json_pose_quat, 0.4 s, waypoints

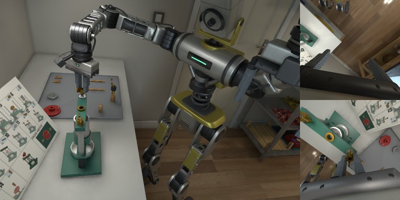R 501 -220 288, 1 0 -100, 39 -92 0, 20. L 413 342 535, 0 0 -100, 0 100 0, 110. Base. Camera 813 385 739, -62 -53 -57, -72 67 17
{"right": {"position": [0.501, -0.220, 0.288], "rotation": [0.000, 0.980, 0.200, 0.004], "gripper": 0.020}, "left": {"position": [0.413, 0.342, 0.535], "rotation": [0.001, -0.001, 1.000, 0.000], "gripper": 0.110}, "base": [0.000, 0.000, 0.000]}

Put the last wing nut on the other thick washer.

{"right": {"position": [0.503, -0.220, 0.278], "rotation": [0.000, 0.999, 0.055, 0.001], "gripper": 0.014}, "left": {"position": [0.415, 0.342, 0.535], "rotation": [0.000, -0.001, 1.000, 0.000]}, "base": [-0.001, 0.000, 0.000]}
